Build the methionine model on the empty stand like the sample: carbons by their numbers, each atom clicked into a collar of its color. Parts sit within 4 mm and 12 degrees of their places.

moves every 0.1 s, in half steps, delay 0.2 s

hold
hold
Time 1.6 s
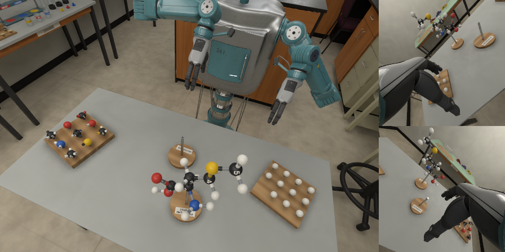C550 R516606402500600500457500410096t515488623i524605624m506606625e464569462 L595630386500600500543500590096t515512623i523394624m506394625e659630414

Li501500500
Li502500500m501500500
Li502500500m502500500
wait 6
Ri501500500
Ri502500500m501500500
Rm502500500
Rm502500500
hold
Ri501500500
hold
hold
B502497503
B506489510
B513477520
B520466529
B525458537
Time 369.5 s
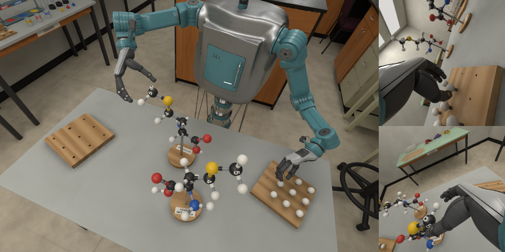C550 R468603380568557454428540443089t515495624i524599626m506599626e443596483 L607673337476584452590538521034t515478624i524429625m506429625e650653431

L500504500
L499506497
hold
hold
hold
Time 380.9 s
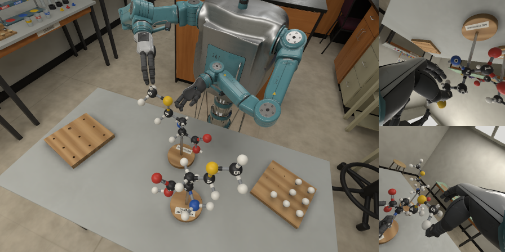C550 R476596389509592463506463407088t515495624i524598625m506598625e441591488 L510630387478488403585448487035t515478625i524429626m506429625e587628379

R502512494 L608562431534474518500e636498497
L607564430532474517500e634486503
R500500500499500502500 L608564429529472518500e629474511
L609564430529470518500e621464515
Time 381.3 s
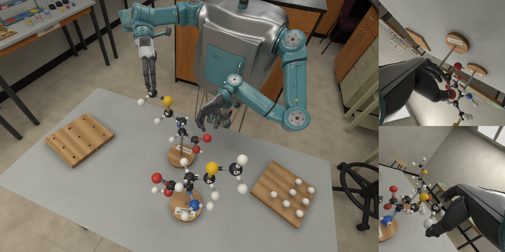C550 R477600387508592463509462408088t515495624i524598625m506598625e441593488 L533644372494513401592463490035t515478625i524429626m506429625e615631377

L609562430526468518500e610456520
L609560430524466519500e596452523
L611556431522464520500e583450524
L614554430521462519500e567452522
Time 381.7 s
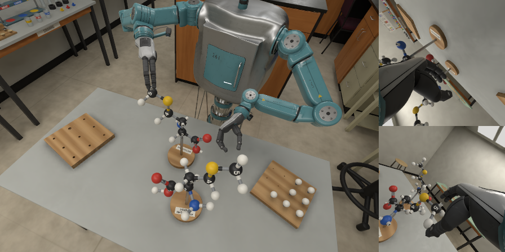C550 R477600387507592462509462408088t515495624i524598625m506598625e441593488 L557658358512533406597476504035t515478625i524429626m506429625e641624380

L608544429517458521500e551458518
L596534428512454521500
L566522436506458519500
L537512443501466516500
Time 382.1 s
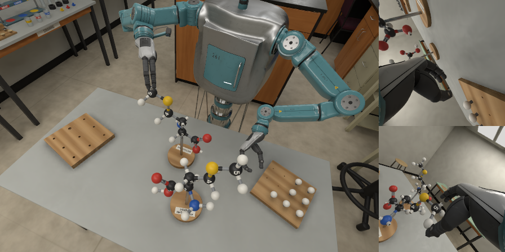C550 R477600387507592462509462408088t515495624i524598625m506598625e441593488 L581670343530549418595488528035t515478625i524429626m506429625e656614384

L515514450499474512500
L506516456497482508500
L501512474
L500504490499498502500
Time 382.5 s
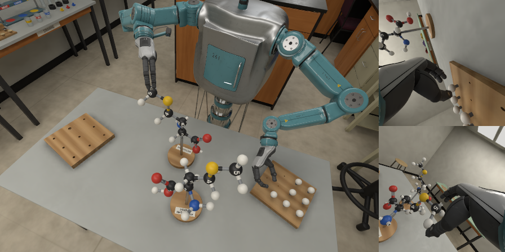C550 R477600387507592462509462408088t515495624i524598625m506598625e441593488 L591674331544555429586498551035t515478625i524429626m506429625e656614384

hold
hold
hold
R499514497497500501500 L506506492
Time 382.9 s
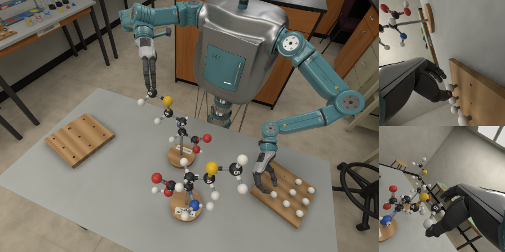C550 R477600387507592462509462408088t515495624i524598625m506598625e441593488 L591676328545556431584500555035t515478625i524429626m506429625e655615384

R500528493496500502500 L511512484
R502534490 L514514480
R502528490 L513514482
R502516494 L508510488
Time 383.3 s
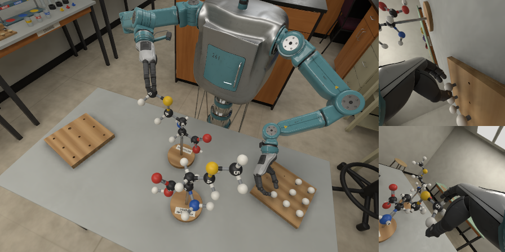C550 R477603386506592461509460409088t515495624i524598625m506598625e441595488 L593677326545556431584500555035t515478625i524429626m506429625e655615384

hold
R500500500
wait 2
R498504499t500506500i500493500m500494500 L501502498t500493500i500506500m500505500
R499506497t500512500i500488500m500489500 L502502497
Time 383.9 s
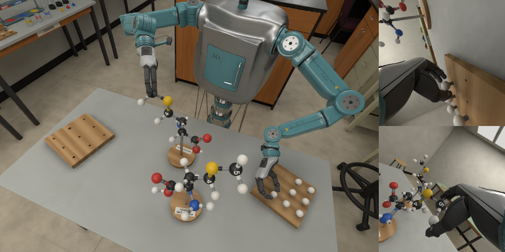C550 R477606385506592461509460409088t515495624i524598625m506598625e442597488 L594679324545556430584500555035t515478625i524429626m506429625e655615384

Rt500505501i500497501m500498500 L502502497t500493500i500506500m500505500
Rt500516501i499493501m500493500 Lt500494500i500506500m500505500
Rt501530499i498486501m500487499 Lm500505500
Rt502540494i498479499m500480497 Lt500497499i500502499m500501499
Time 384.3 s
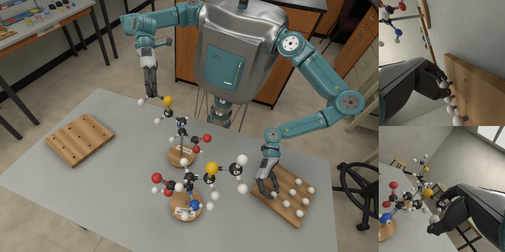C550 R477607385506592461509460409076t515501625i524592626m506593625e442597487 L594679323545556430584500555022t515471625i524435626m506434625e655615384

Rt503538494 Lt501493497i499503498m500502498
Rt503538494i498479499m500480497 Lt501492497
Lt501491498i499504499m500504499
Lt500492498
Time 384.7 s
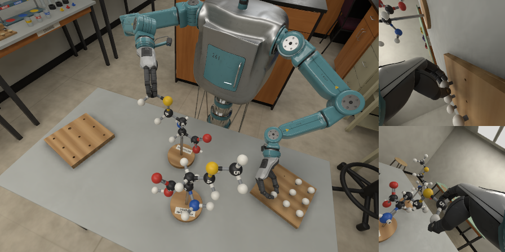C550 R477607385506592461509460409070t515506625i524590626m506591625e442597487 L594679323545556430584500555019t515470624i524437625m506435625e655615384

Rt503538493 Li500505499
hold
hold
hold
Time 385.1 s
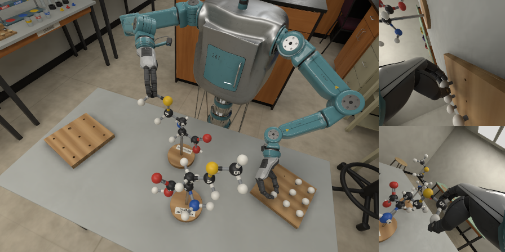C550 R477607385506592461509460409070t515506625i524590626m505591625e442597487 L594679323545556430584500555019t515469624i524437625m506435625e655615384

hold
hold
hold
hold
hold
hold
R500500500
Rm501481497
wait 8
Lt502492498
hold
hold
hold
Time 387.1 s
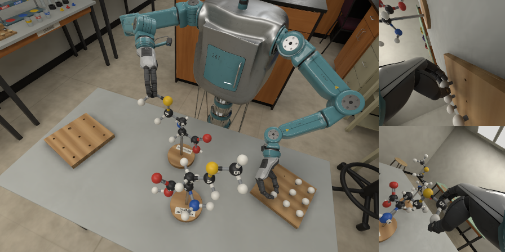C550 R477607385506592461509460409070t515506625i524590626m506591625e442597487 L594679323545556430584500555019t516469624i524437625m506435625e655615384

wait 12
Lt500492498
Rt501521499i498489500m501489499 L500490500
Rt500502500i500499500m500499500 L499466502
Rt500499500i500501500m500501500 L488444506502502504500
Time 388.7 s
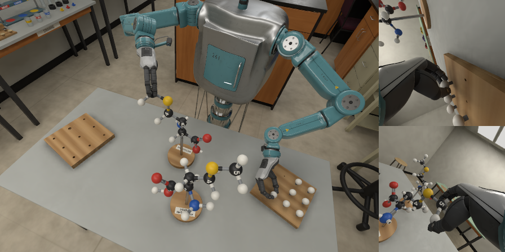C550 R477607385506592461509460409070t515506625i524590626m506591625e442597487 L594679323545556431584500555019t516470624i524437625m506435625e655615384

Rt500499500i500502500m500502500 L467434516505504506500
Rt500499500i500502500m500502500 L440430527506506509500
Rt500498500i500502500m500502500 L414430533506510509500
Rt500492500i500507500m500507500 L397430536508512510500e456510472
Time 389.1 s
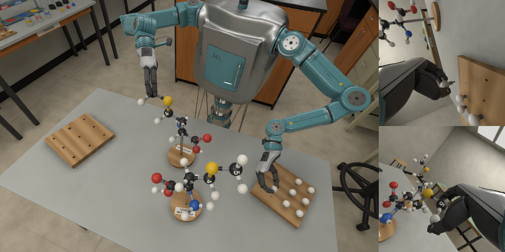C550 R477607385506592461509460409075t515503625i525592626m506593625e442597487 L590668325542559431585501553019t516470624i524437625m506435625e657611384

Rt500493500i499507500 L389430537506512509500e439516465
R499494502i499503500m501503500 L384428537504514508500
R500484507 L384430537505516506500
R499472512 L387426536504516505500
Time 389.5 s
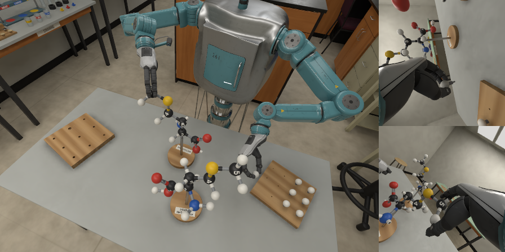C550 R477607385506592461509460409089t515495625i524600626m506599625e442597487 L568653333532564431589505546019t516470624i524437625m506435625e648613378

R498468513e496476509 L390426536502516504500
R493462517 L389424537501518506500
R488452521 L391422539501520506500
R479440530 L394420541501520503500e398476478
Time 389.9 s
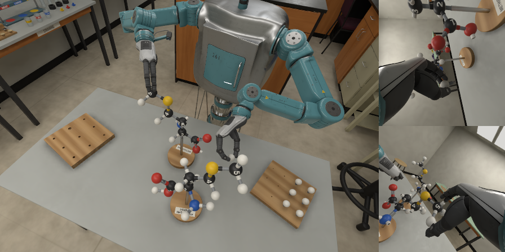C550 R477601387506592461509460409089t515495625i524598626m507599625e441594488 L544638341522567429593507535019t516470624i524437625m506435625e629616372

R471426536 L396418545499522502500e399466484
R460416543 L398418549499522502500e401462492
R454406549 L401416551497522501500
R453410547 L405416553496524499500
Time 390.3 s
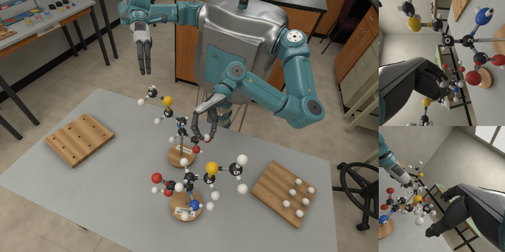C550 R472588394506592461509460409088t515495625i524598626m507599625e440588492 L521621350509568427597509521019t516470624i524437625m506435625e608612368

R457424541 L406414554496526499500
R468448529 L409414558494528498500
R485474514 L411416562492530497500
L414420567489534495500
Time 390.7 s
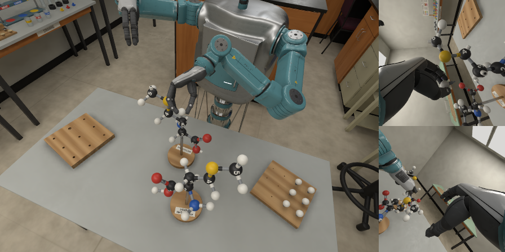C550 R463570403506592460509460409088t515495625i524598626m507599625e439581497 L501603361497566425600508503019t516470624i524437625m506435625e588603369

L418428570486536493500
L430444563486536493500
L451472546486534493500
L473502528486528493500
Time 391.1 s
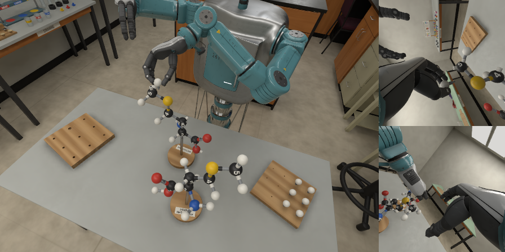C550 R462568404506592461509460409088t515495625i524598626m507599625e439580498 L482587375481560422598503479019t516470624i524437625m506435625e572591375

L490528510489518495500e509510494
L501534503494510498500
L504522498
L502508501500502500500
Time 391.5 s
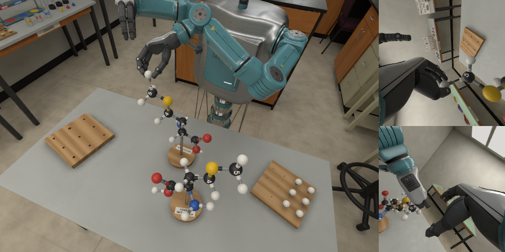C550 R462568404506592461509460409088t515495625i524598626m507599625e439580498 L477588380471554421593495463019t516470624i524437625m506435625e568588377

hold
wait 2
L499502497
L498504499
L500506500
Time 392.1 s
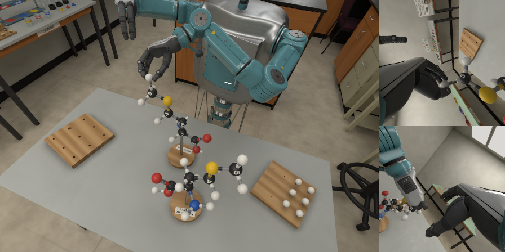C550 R462568404506592461509460409088t515495625i524598626m507599625e439580498 L477590380470553421592495461019t516470624i524437625m506435625e570590376

L500506500499500502500
L501504498
L501504498
L500508500
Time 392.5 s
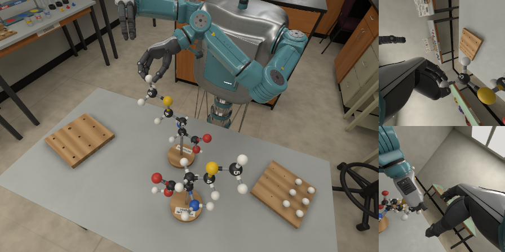C550 R462569404506592461509460409088t515495625i524598626m507599625e439580498 L477591380469553421592496461019t516470624i524437625m506435625e570591376

L500510500
hold
hold
hold
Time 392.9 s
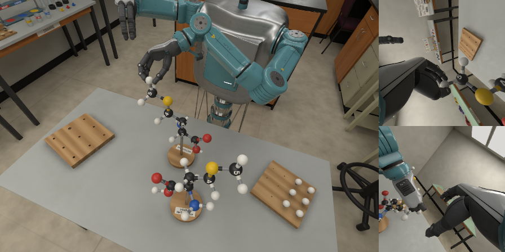C550 R462568404506592461509460409088t515495625i524598626m507599625e439580498 L477592380469553421592496461019t516470624i524437625m506435625e570592376

Lt500493498i498505499m500505498
hold
hold
Lt500496499i500502499m500502499
Lt500499500i501500500m500499500
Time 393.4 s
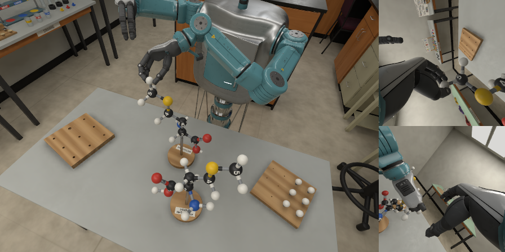C550 R462568404506592461509460409088t515495625i524598626m507599625e439580498 L477593380469553421592496461019t515470624i523437625m507436625e571592376

Lt500501500i501499500m500498500
Lt500501500i500498500m500498500
Lt500502500i500497500m500498500
Lt500502500i500497500m500497500
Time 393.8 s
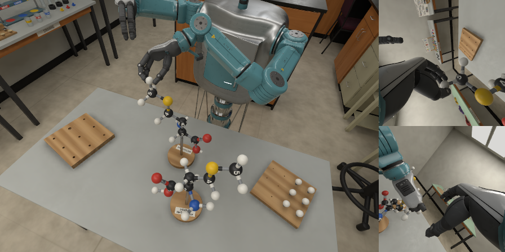C550 R462568404506592461509460409088t515495625i524598626m507599625e439580498 L477593380469553421592496461022t515471624i524436626m507434625e571592376

Lt500505500i500494500m500495500
Lt500505500
hold
hold
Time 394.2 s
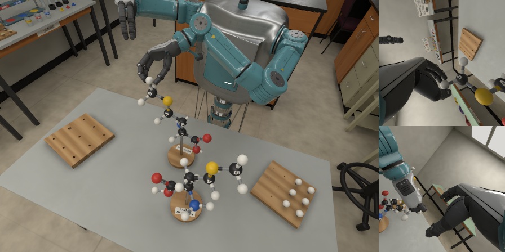C550 R462568404506592461509460409088t515495625i524598626m507599625e439580498 L477593380469553421592496461029t515475624i524431625m507430625e571592376

R501500498501498506500 L503498507
R505498496504494515500 L506490516
R511500495508488523500 L510482524
R518502495509486528500 L514478529503500499500
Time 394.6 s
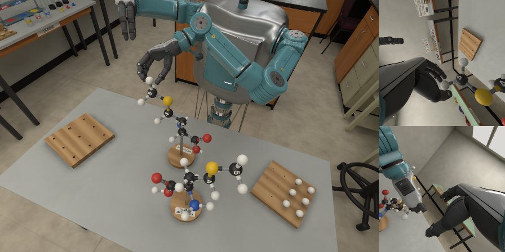C550 R462569404504592461511461409088t515495625i524598626m507599625e439579498 L478592381469553421592496461034t515477624i524429625m507428625e570592376

R525506493510482534500 L519476535507504500500
R527508492510480538500 L525472541513508502500
R528512491510478541500 L539472542522512503500
R531516490512478542500 L554476538530516506500
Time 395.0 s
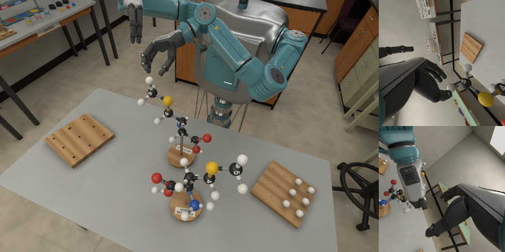C550 R465569403488594467529472409088t515495625i524598626m507599625e441576493 L481588388468556423591497459034t515477624i524429625m507428625e569590376

R533518491513478541500 L575490518538516509500
R533520491511478540500e517476473 L594508490546516517500
R530520492511478540500e516476477 L608530460548512521500
R529522493511476540500 L610552435543504522500
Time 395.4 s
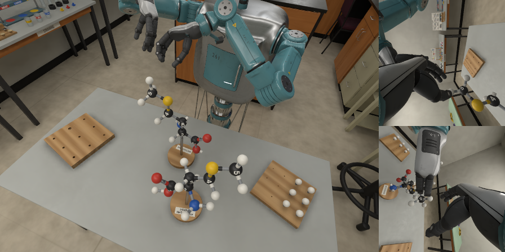C550 R470572401465589471549492413088t515495625i524598626m507599625e444571486 L493584394456569442586513451034t515477624i524429625m507428625e576593373

R529522493511476540500 L607564423532494520500
R527524497511476540500 L603574421525490517500
R525524495514476539500 L602578422519486515500
R525524495514476539500 L602582427515484513500
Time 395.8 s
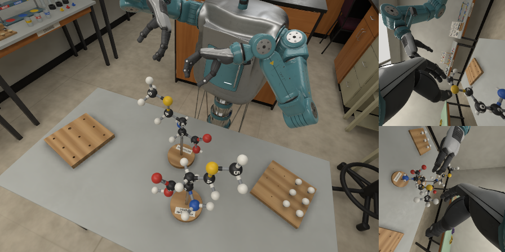C550 R476577399445578471562515423088t515495625i524598626m507599625e447568481 L515595382444574463581539457034t515477624i524429625m507428625e606614368

R523522494513478538500 L599580435512482508500
R521522495511478537500 L595576444508482506500
R518522495510478534500 L588570454507482505500e629462570
R515520496511480530500 L579564463504484501500
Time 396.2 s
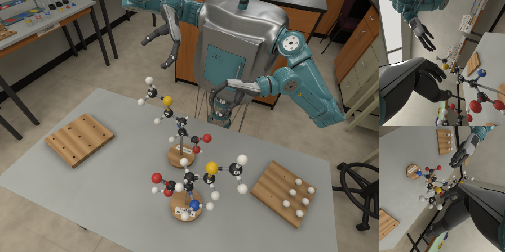C550 R480581398430564467566540437088t515495625i524598626m507599625e451565475 L536611367442573464581550471034t515477624i524429625m507428625e641624379

R515520496511482527500 L570558469503486499500e575472560
R516520494509482528500 L575560469503486499500e547532576
R517524493510480534500 L590568468503482499500e535564597
R517526493513478538500 L607576469501478496500e533562610
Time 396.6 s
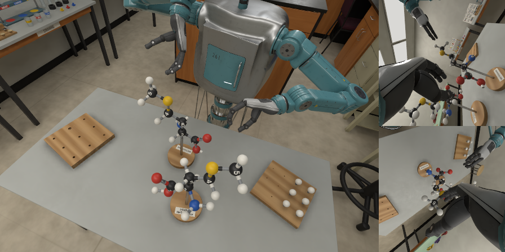C550 R483585397423550461564559450088t515495625i524598626m507599625e454563471 L552624360445573460583553481034t515477624i524429625m507428625e664616393

R516528491514476539500 L615580470499478494500
R514528490515476537500 L619580476498478492500
R511530491515476537500 L620578481497476491500
R508528488514476539500 L624576486496476488500
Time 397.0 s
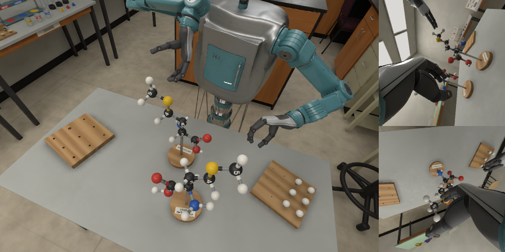C550 R486590395419533452552579467088t515495625i524598626m507599625e458562467 L574639353452574452586551493034t515477624i524429625m507428625e671628414

R507530486514478539500 L624574489494474484500
R501528484515480537500 L624570493492474480500
R497526483514482532500 L621570494492474477500
R493522483512484528500 L608568492491476474500
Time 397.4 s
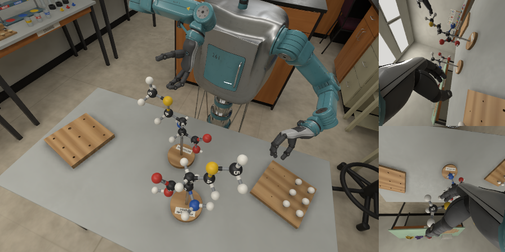C550 R488595392421516441531593483088t515495625i524598626m507599625e462562462 L600654349468575442590543506034t515477624i524429625m507428625e672634436

R490518483508486523500e508496496 L585564486489478473500e497498532
R485512483507490517500 L558558477491482474500
R482508480506492512500 L529550469494488481500
R483504483504496508500 L511538471496494488500
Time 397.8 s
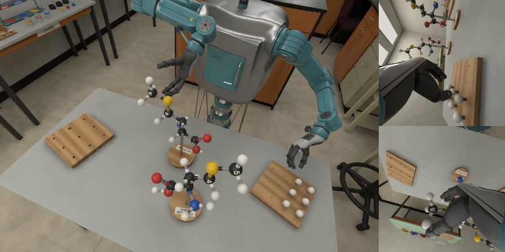C550 R486599388426506433514599493088t515495625i524598626m507599625e465562459 L622668346492574433594528519034t515477624i524429625m507428625e671635448

R490502490 L501520484
R497500498
hold
hold
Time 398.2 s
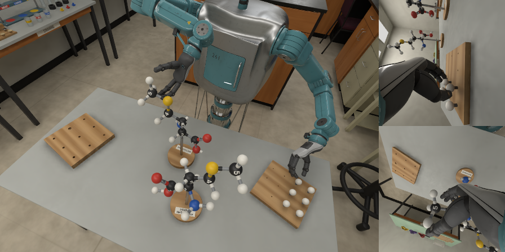C550 R484600385427504432509600496088t515495625i524598626m507599625e465562459 L625674342500572431595521522034t515477624i524429625m507428625e670636445

hold
R490500490500498500500 L501508491
R478498482 L500516483
R474500477 L500520478
R478502480 L501518481
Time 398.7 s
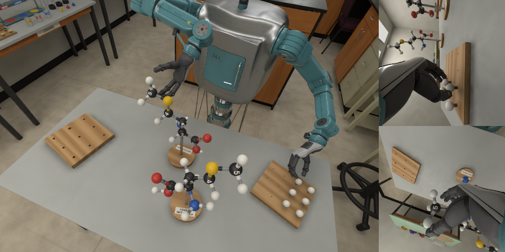C550 R483600384428504431509600496088t515495625i524598626m507599625e464562460 L625675341500573431595521522034t515477624i524429625m507428625e670636445

R486502488 L501512488
hold
hold
hold
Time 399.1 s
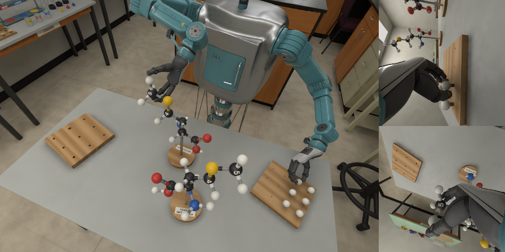C550 R479600380428504431509600496088t515495625i524598626m507599625e463563460 L625678337500572431595521522034t515477624i524429625m507428625e669638441

R498500499t500505500i500496500m500494500 L498502499t500494500i500505500m500505500
R498500496t500510500i500491500m500489500 L499504497m500510500
R498500496t500511500i500490500m500488500 Li500505500m500505500
R498500499t500508499i500492499m500495500 Lt500495500i500505500m500505500
Rt500503501i500502500m500499500 Lt500499500i500505500m499500500
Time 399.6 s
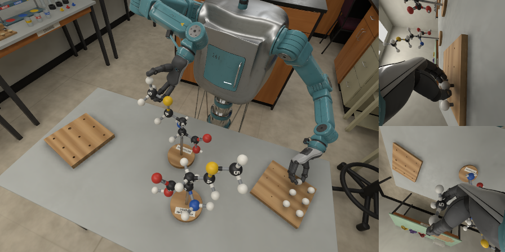C550 R478600380428504431509600496079t515500625i524594626m507593625e463563460 L625678337500573431595521522026t515474624i524433625m507433625e669638441

Rt501516501i499497501m500493500 L500500500t500497499i499501499m500502499
Rt502531499i499489501m500485498 Lt500496499i499500499m500503499
Rt502540495i499481500m499480497 Lt500494498i499501499m500504499
Li500502500
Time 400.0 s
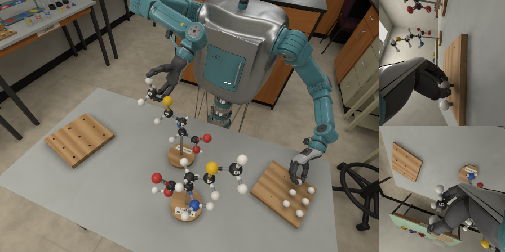C550 R478600380428504431509600496074t515502625i524592626m506591625e463563460 L625679337500573431595521522021t515472625i524437625m506436625e669638441

Rt502539493i498481499m500479496 Lt500495499i500503500
hold
hold
Rt502538494
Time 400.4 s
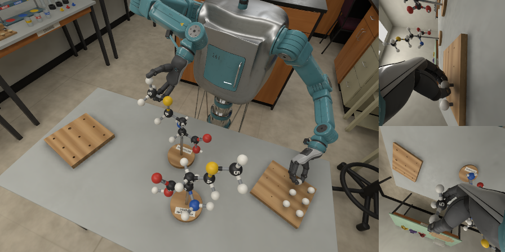C550 R478600380428504431509600496071t515505625i524590626m506590625e463563460 L625679337500573431595521522019t515471624i524436625m506436625e669638441

hold
Lt500494499
Lm500504499
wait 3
Lt500493498
hold
hold
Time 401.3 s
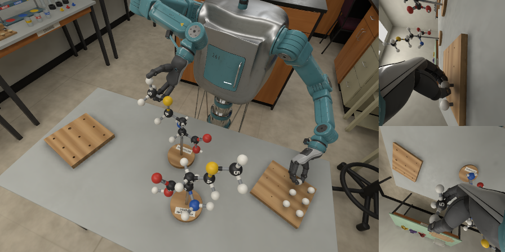C550 R478600380428504431509600496070t515505625i524590626m506590625e463563460 L625679337500573431595521522019t515471624i524437625m506437626e669638441

hold
Lm500505498
hold
hold
hold
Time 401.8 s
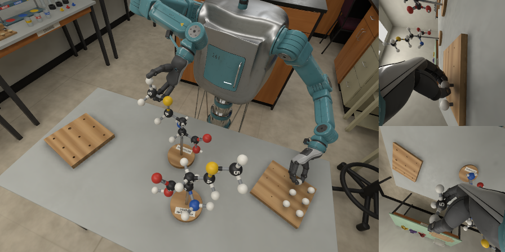C550 R478600380428504431509600496070t515505625i524590626m506590625e463563460 L625679337500573431595521522019t515470624i524437625m507437625e669638441

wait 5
Ri497482499
hold
hold
Rt501522499i499490500m501488499 L500476500
Rt500502500i500499500m500499500 L495452504501504498500
Rt500499500i500501500m500501500 L475442512503514495500
Rt500499500i500501500m500501500 L449450521506526492500
